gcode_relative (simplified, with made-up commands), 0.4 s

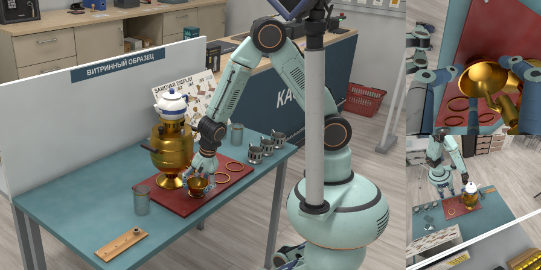R 307 241 49, 17 -2 -99, 97 -15 17, 73, tips 0 -27 146, 46 26 146, -48 27 147. Base. Camera -483 1225 879, 56 -70 -44, -77 -64 3

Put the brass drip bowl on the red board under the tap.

G91 G1 X0.0 Y0.0 Z-10.1 A0.0 B0.0 C0.0 S58.4
